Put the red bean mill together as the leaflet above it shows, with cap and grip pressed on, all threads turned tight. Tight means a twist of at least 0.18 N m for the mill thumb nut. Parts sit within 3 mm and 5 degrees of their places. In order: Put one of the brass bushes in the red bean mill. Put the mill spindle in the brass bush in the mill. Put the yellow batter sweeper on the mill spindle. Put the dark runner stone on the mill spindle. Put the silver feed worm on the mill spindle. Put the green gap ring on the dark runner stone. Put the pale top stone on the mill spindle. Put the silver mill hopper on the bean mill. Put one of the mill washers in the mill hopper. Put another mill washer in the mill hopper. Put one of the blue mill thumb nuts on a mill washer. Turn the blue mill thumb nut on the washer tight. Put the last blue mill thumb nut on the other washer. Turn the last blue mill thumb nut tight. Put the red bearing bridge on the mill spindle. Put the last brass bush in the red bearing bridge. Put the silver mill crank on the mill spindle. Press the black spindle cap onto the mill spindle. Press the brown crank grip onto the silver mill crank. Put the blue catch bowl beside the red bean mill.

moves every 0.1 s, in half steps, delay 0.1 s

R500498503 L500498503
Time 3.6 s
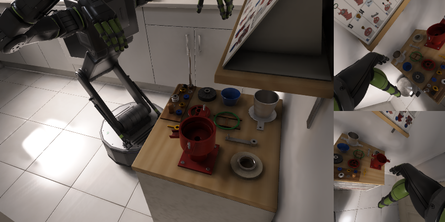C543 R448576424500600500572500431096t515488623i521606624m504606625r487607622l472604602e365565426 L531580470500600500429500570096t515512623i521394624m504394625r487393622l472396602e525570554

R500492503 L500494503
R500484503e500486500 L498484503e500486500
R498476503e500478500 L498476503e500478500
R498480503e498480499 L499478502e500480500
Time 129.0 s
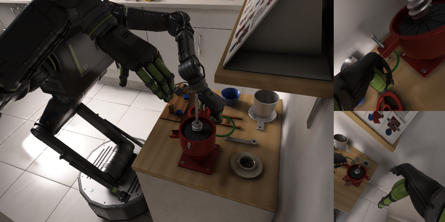C543 R480573355500600500593500464096t515488623i521606624m504606625r487607622l472604602e403561325 L524660406496600495419500559000t517464606i519446608m506455563r490458556l478459551e501600500

L516500532499516502500
L525498540500520503500
L525500543499520504500
L527500544499520504500e499486539
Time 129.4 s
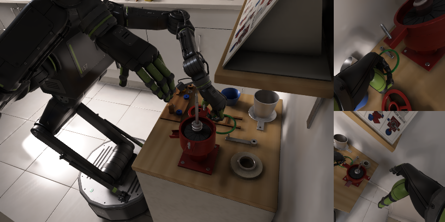C543 R480573355500600500593500464096t515488623i521606624m504606625r487607622l472604602e403561325 L527661411494600495425499566000t517464606i519446608m506455563r490458556l478459551e501599505

L525500543499520504500
L525496540499520504500
L527500542499520504500
L523508537500518503500
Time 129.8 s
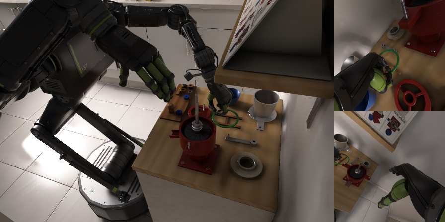C543 R480573355500600500593500464096t515488623i521606624m504606625r487607622l472604602e403561325 L533661420490599496436496577000t517464606i519446608m506455563r490458556l478459551e501597513

L514518528500514503500
L507530518
L502534507500504500500
L499532502
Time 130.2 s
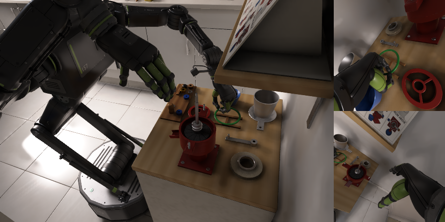C543 R480573355500600500593500464096t515488623i521606624m504606625r487607622l472604602e403561325 L537665425487599497444495583000t517464606i519446608m506455563r490458556l478459551e500599516

L499520502t501497499i501504498r500499500
L497510500t500499500i500501500r500499500
Lt500501500i500499500r500501500
L499498502t500503500i500496500r500501500
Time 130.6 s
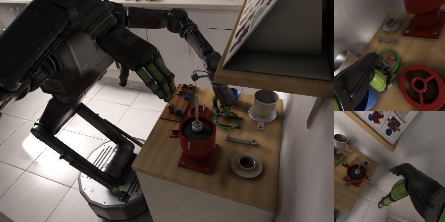C543 R480573355500600500593500464096t515488623i521606624m504606625r487607622l472604602e403561325 L536670426487599498445495583000t517464606i519447608m506455563r490457556l478459551e499602515

Lt500506500i499494500
Li499491500m500501505r500500503l500500503
Li499493500m500501506r500501504l500501503
Lm500500506r500501507l501502506
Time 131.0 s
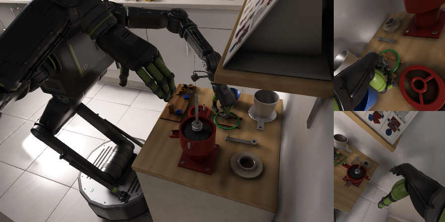C543 R480573355500600500593500464096t515488623i521606624m504606625r487607622l472604602e403561325 L537670426488599498445495583006t517469606i518440608m506455564r490458557l478459552e499602515

Lm500500506
Lm500501505r500501504l500500503
Lm500501504r500500502l500500502
Lr500500502
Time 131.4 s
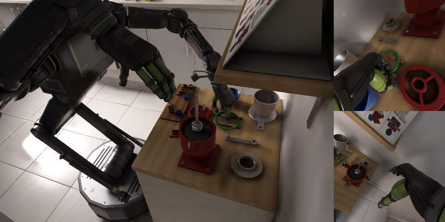C543 R480573355500600500593500464096t515488623i521606624m504606625r487607622l472604602e403561325 L537670426488599498445495583009t517470606i518436608m506456572r490460564l479461557e499602515

hold
L499494502l501500501
L499476502
L499458502498498499500
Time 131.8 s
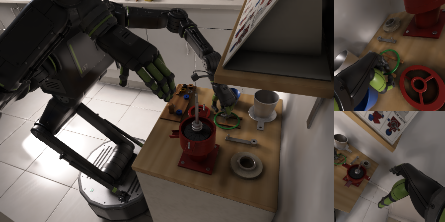C543 R480573355500600500593500464096t515488623i521606624m504606625r487607622l472604602e403561325 L537669426488599498445495583009t517470606i518436608m506457574r490460566l479461559e499602515

L498460499497492500500e504478505
L500474500498488503500e502482504
L500488500498492503500
hold
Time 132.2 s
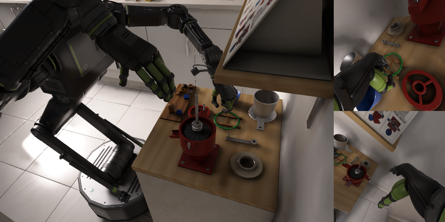C543 R480573355500600500593500464096t515488623i521606624m504606625r487607622l472604602e403561325 L537663425487599495440496580009t517470606i518436608m506457574r490460566l479461559e500598516

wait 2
Lt500501501i499499502
Lt501507509i498491511
Lt501520517i497475517
Lt501533516i498467513
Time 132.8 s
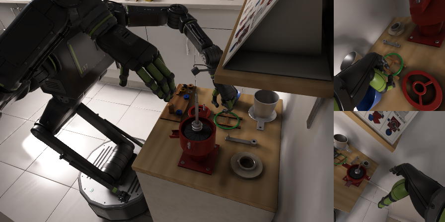C543 R480573355500600500593500464096t515488623i521606624m504606625r487607622l472604602e403561325 L537663425487599495440496580012t518472609i517433612m506457574r490460566l479461559e500598516

Lt500531508i500473504
Lt497522500i501486499
Li501493498
hold
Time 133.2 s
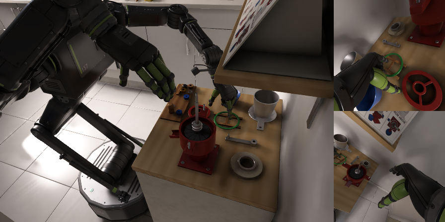C543 R480573355500600500593500464096t515488623i521606624m504606625r487607622l472604602e403561325 L537663425487599495440496580065t518508624i515398625m506457574r490460566l479461559e500598516

hold
hold
hold
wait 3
L502494497498492503500
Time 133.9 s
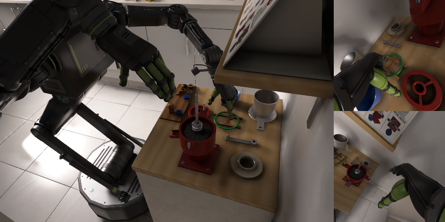C543 R480573355500600500593500464096t515488623i521606624m504606625r487607622l472604602e403561325 L537663425487599495440496580071t516512623i515394623m506457574r490460566l479461559e500598516

L505492494495484504500
L507492490491478506500
L508494489490472507500
L509494487490470507500
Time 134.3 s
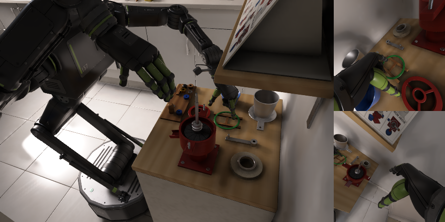C543 R480573355500600500593500464096t515488623i521606624m504606625r487607622l472604602e403561325 L538662423484598488430497572071t516512623i515394623m506457574r490460566l479461559e500598516

L508494486488470506500
L508494486488470506500
L509494487486470505500
L509494487488470503500
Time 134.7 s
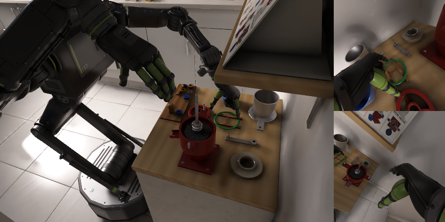C543 R480573355500600500593500464096t515488623i521606624m504606625r487607622l472604602e403561325 L540661419483596477416498554071t516512623i515394623m506457574r490460566l479461559e500600515

L507496488488472503500
L505496489490478503500e500504493
L503496492493484502500
hold
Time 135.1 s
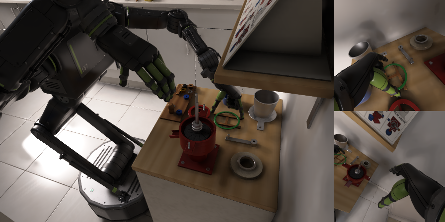C543 R480573355500600500593500464096t515488623i521606624m504606625r487607622l472604602e403561325 L542660416486593466408499538071t516512623i515394623m506457574r490460566l479461559e499602514

L500498500498498499500
L499498502
hold
hold
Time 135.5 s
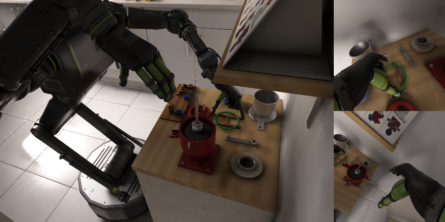C543 R480573355500600500593500464096t515488623i521606624m504606625r487607622l472604602e403561325 L542660416486593465407500536071t516512623i515394623m506457574r490460566l479461559e499602514

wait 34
L499514502
L499530504
L499536504
L499528502
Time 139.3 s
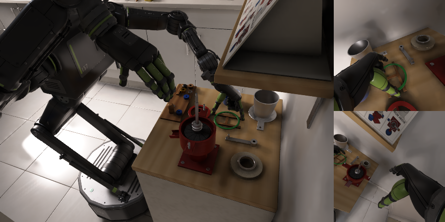C543 R480573355500600500593500464096t515488623i521606624m504606625r487607622l472604602e403561325 L542663416486593465407500536071t516512623i515394623m506457574r490460566l479461559e499604513

L499516502
hold
hold
Lt500491501i500510502
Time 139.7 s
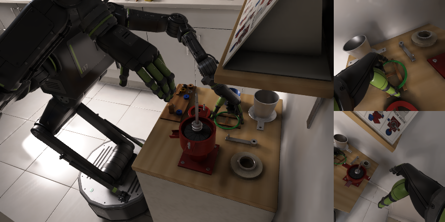C543 R480573355500600500593500464096t515488623i521606624m504606625r487607622l472604602e403561325 L543668416486593465407500536071t515512623i515394623m506457574r490460566l479461559e498606513

Li500512502
Lt499496501i499507502
Lt500491503i500509503m500500498r500500499l500500499
Li500510503m500500497r500500497l500500497
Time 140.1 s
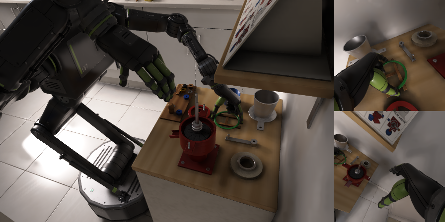C543 R480573355500600500593500464096t515488623i521606624m504606625r487607622l472604602e403561325 L543668416487593465407500536069t515511623i515397624m506457574r490460566l479461559e498606513

Li500509502m500500497
Lm500500497r500500497
Lm500500497r500500497l500500498
hold
L497494500m500500497r500499498l500499498
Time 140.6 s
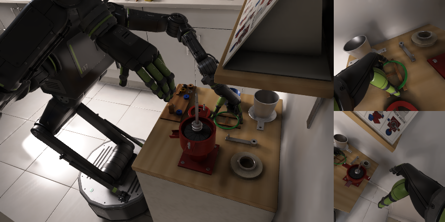C543 R480573355500600500593500464096t515488623i521606624m504606625r487607622l472604602e403561325 L543667416486593465407500536068t516511624i515398625m506457570r490460562l479461556e498606513

L497470500
L497440498
L488412489499502502500e509454504
L480398480499506502500
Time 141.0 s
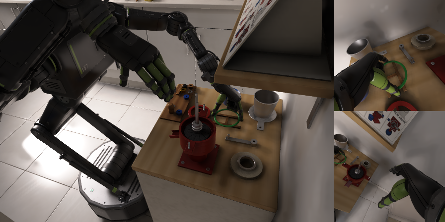C543 R480573355500600500593500464096t515488623i521606624m504606625r487607622l472604602e403561325 L542661416487593465407500536068t516510624i515398625m506457567r490459560l478460554e499604514

L474394471500506500500
L469398468500506500500
L467398464500506500500e508450479
L466398462500506500500
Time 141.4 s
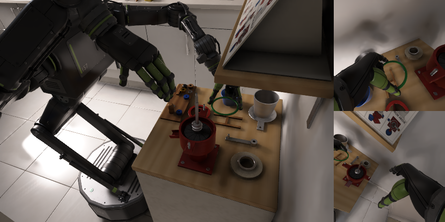C543 R480573355500600500593500464096t515488623i521606624m504606625r487607622l472604602e402561325 L537640410485593465408500540068t516510624i515398625m506457567r490459560l478460554e501594512

L464398461
L466400462500504500500
L464400461500506500500t499490502m500499500r500499499l500500499
L461402459499506502500e498444459
